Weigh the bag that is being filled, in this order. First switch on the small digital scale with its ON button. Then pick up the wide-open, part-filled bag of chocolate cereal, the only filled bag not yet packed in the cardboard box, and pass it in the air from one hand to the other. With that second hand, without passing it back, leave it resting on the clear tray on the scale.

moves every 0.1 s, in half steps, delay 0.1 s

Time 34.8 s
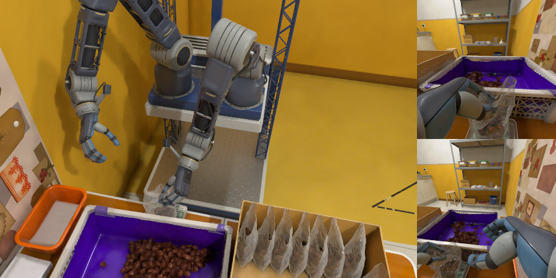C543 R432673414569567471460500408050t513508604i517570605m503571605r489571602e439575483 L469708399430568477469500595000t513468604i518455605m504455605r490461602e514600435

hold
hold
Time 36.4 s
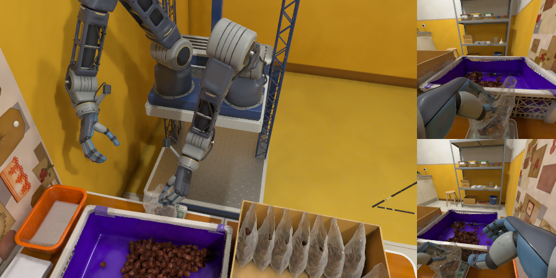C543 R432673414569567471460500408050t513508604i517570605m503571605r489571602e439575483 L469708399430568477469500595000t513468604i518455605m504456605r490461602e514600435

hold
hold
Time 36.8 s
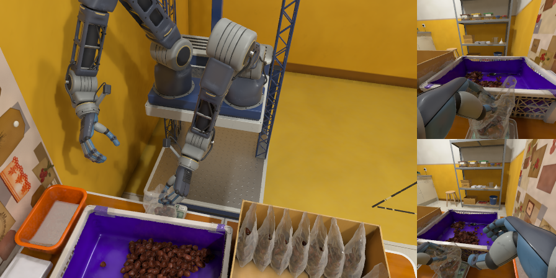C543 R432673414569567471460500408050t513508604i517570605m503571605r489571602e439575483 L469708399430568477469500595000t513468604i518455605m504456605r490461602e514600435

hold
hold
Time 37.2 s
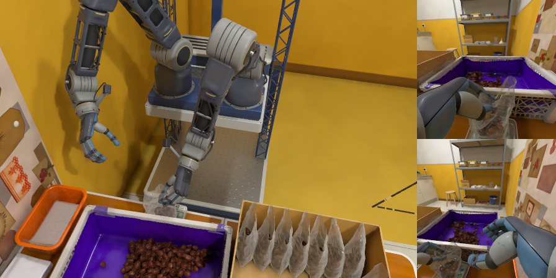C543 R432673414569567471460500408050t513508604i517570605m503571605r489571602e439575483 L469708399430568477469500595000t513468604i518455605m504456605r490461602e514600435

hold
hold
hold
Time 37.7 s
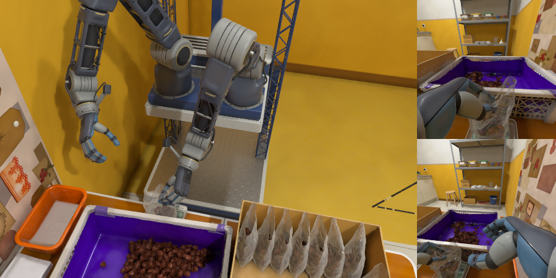C543 R432673414569567471460500408050t513508604i517570605m503571605r489571602e439575483 L469708399430568477469500595000t513468604i518455605m504456605r490461602e514600435

hold
hold
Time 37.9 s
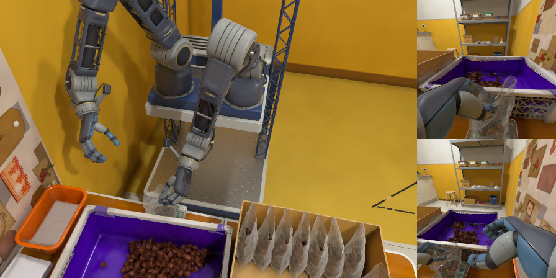C543 R432673414569567471460500408050t513508604i517570605m503571605r489571602e439575483 L469708399430568477469500595000t512468604i518455605m504456605r490461602e514600435

hold
hold
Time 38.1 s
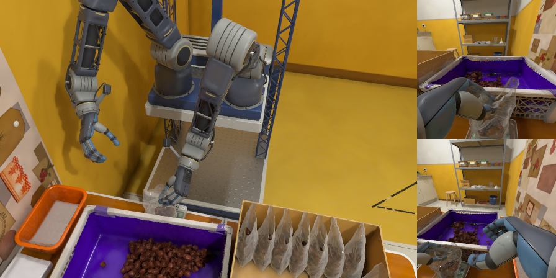C543 R432673414569567471460500408050t513508604i517570605m503571605r489571602e439575483 L469708399430568477469500595000t512468604i518455605m504456605r490461602e514600435

hold
hold
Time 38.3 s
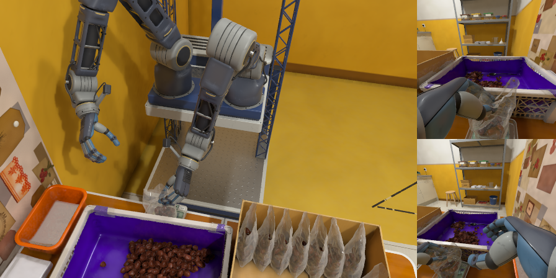C543 R432673414569567471460500408050t513508604i517570605m503571605r489571602e439575483 L469708399430568477469500595000t512468604i518455605m504456605r490461602e514600435

hold
hold
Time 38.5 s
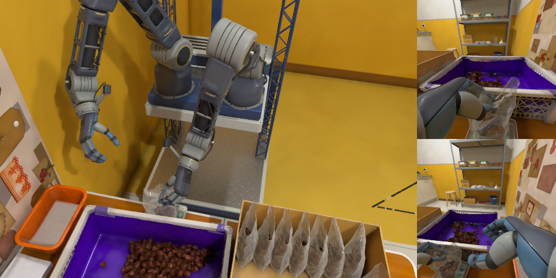C543 R432673414569567471460500408050t513508604i517570605m503571605r489571602e439575483 L469708399430568477469500595000t512468604i518455605m504456605r490461602e514600435

hold
hold
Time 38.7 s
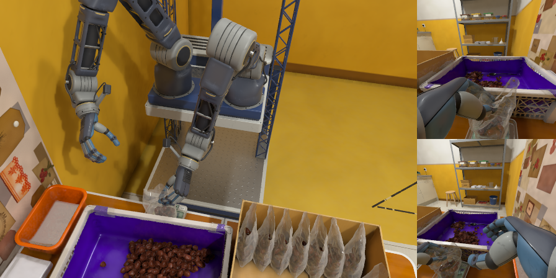C543 R432673414569567471460500408050t513508604i517570605m503571605r489571602e439575483 L469708399430568477469500595000t512468604i518455605m504456605r490461602e514600435

hold
Lt501497499
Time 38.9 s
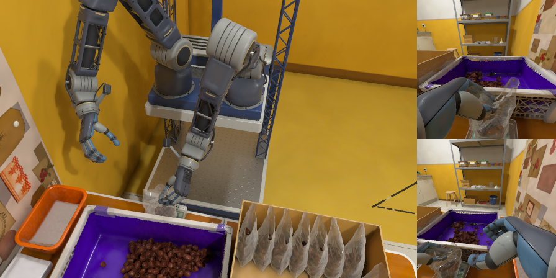C543 R432673414569567471460500408050t513508604i517570605m503571605r489571602e439575483 L469708399430568477469500595000t512468604i518455605m504456605r490461602e514600435

Lm500501500
Lt500503500i500496500m500495501r499492502
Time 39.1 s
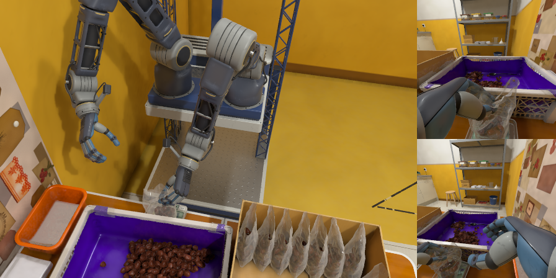C543 R432673414569567471460500408050t513508604i517570605m503571605r489571602e439575483 L469708399430568477469500595000t512468604i518455605m504456605r490461602e514600435

Lt500514501i500484501m499485501r499479502
Lt500523501i500479501m500481501r498472500
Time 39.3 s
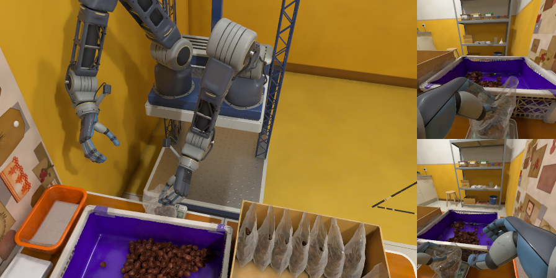C543 R432673414569567471460500408050t513508604i517570605m503571605r489571602e439575483 L469708399430568477469500595002t513468604i518454605m504454605r489457603e514600435

Li500479500m500480500r501479499
Lm500486499r501490499
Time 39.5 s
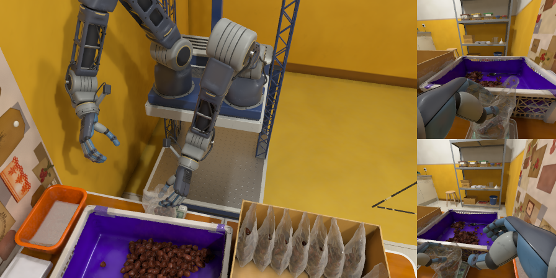C543 R432673414569567471460500408050t513508604i517570605m503571605r489571602e439575483 L469708399430568477469500595022t512478605i518443606m503444606r488444604e514600435

Li500494499r501494499
hold
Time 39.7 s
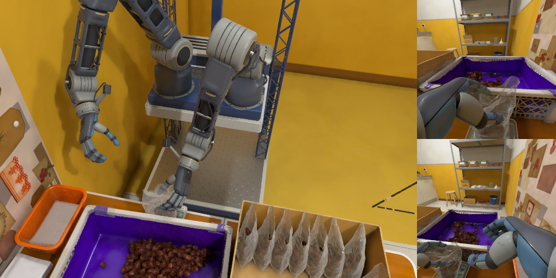C543 R432673414569567471460500408050t513508604i517570605m503571605r489571602e439575483 L469708399430568477469500595043t513489605i518432606m503433606r489434603e514600435

Lt500501500m500499500
hold
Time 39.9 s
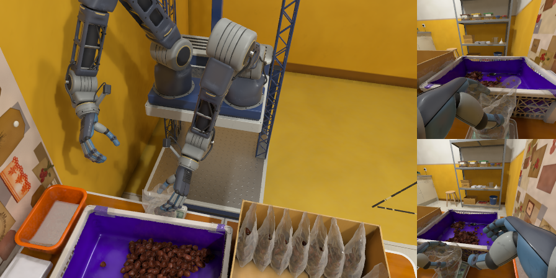C543 R432673414569567471460500408050t513508604i517570605m503571605r489571602e439575483 L469708399430568477469500595047t513490605i518431605m503430605r489431602e514600435

L503496503
L510488505
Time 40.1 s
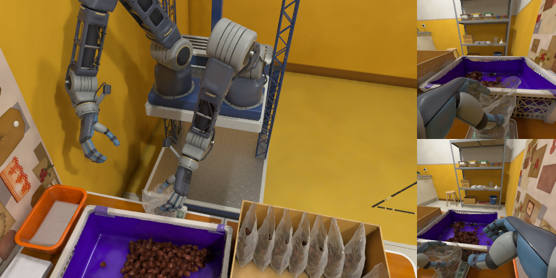C543 R432673414569567471460500408050t513508604i517570605m503571605r489571602e439575483 L469708399430568477469500595048t513491605i518430605m503430605r489430602e514600435

L522478507
L536466511
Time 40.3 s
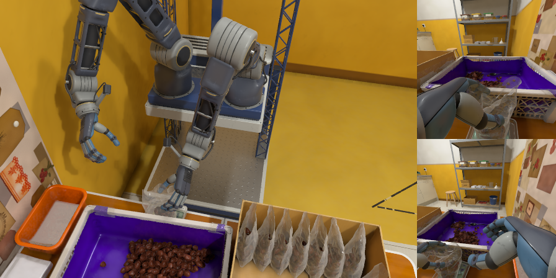C543 R432673414569567471460500408050t513508604i517570605m503571605r489571602e439575483 L470707399430568477469500595048t513491605i518430605m503430605r489430602e515599435

L549456512500502500500
L563448505500512500500
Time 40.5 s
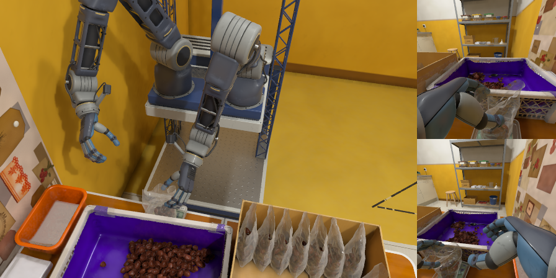C543 R432673414569567471460500408050t513508604i517570605m503571605r489571602e439575483 L473704400430568477469500595048t513491605i518430605m503430605r489430602e518596437

L570448500500524500500
L563456499500524500500
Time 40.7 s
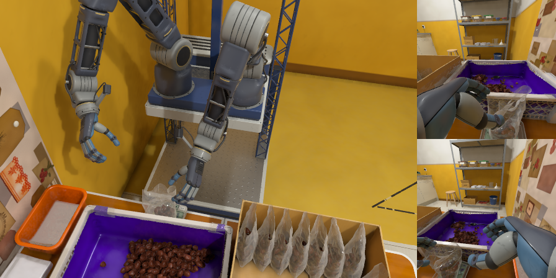C543 R432673414569567471460500408050t513508604i517570605m503571605r489571602e439575483 L482697401429568481474500597048t513491605i518430605m503430605r489430602e529588443

L546468498500518500500
L525482499
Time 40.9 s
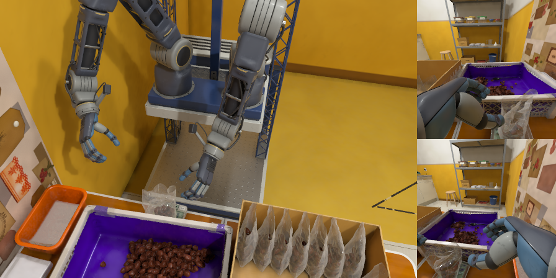C543 R432673414569567471460500408050t513508604i517570605m503571605r489571602e439575483 L487694401428568486481500598048t513491605i518430605m503430605r489430602e533586444

hold
L501498502500502500500
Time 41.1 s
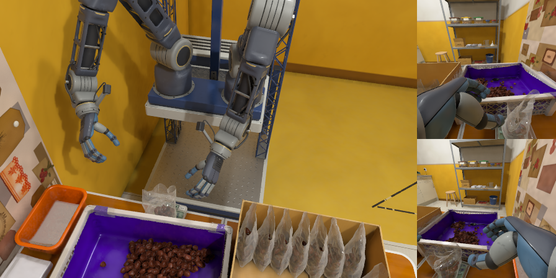C543 R432673414569567471460500408050t513508604i517570605m503571605r489571602e439575483 L490692400428568489485500599048t513491605i518430605m503430605r489430602e537584446

hold
hold
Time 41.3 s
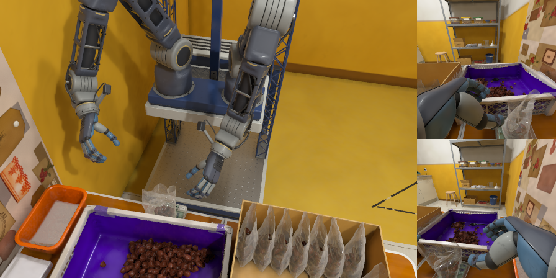C543 R432673414569567471460500408050t513508604i517570605m503571605r489571602e439575483 L490692401428568489485500599048t513491605i518430605m503430605r489430602e537584446

hold
hold
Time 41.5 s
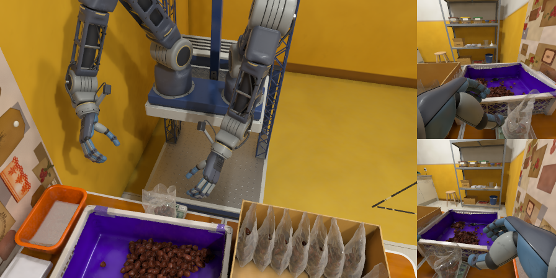C543 R432673414569567471460500408050t513508604i517570605m503571605r489571602e439575483 L490692401428568490486500599048t513491605i518430605m503430605r489430602e537584446

hold
hold
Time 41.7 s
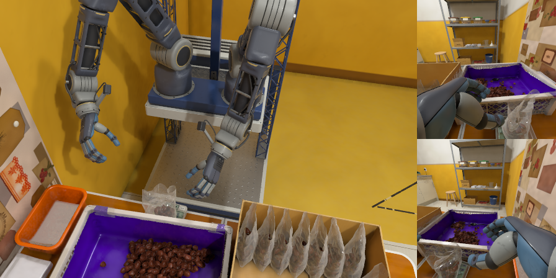C543 R432673414569567471460500408050t513508604i517570605m503571605r489571602e439575483 L490692400428568490486500599048t513491605i518430605m503430605r489430602e537584446

hold
hold
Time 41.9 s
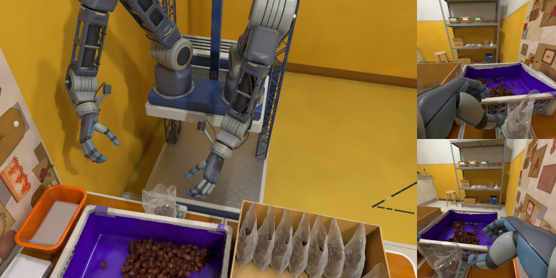C543 R432673414569567471460500408050t513508604i517570605m503571605r489571602e439575483 L490692400428568490486500599048t513491605i518430605m503430605r489430602e537584446

hold
hold
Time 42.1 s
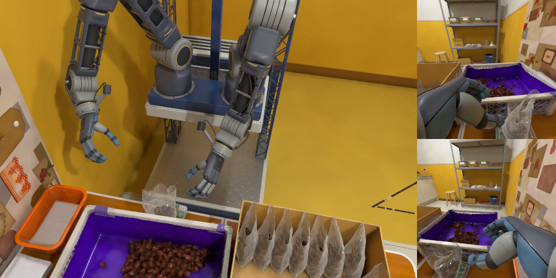C543 R432673414569567471460500408050t513508604i517570605m503571605r489571602e439575483 L490692400428568490486500599048t513491605i518430605m503430605r489430602e537584446

done
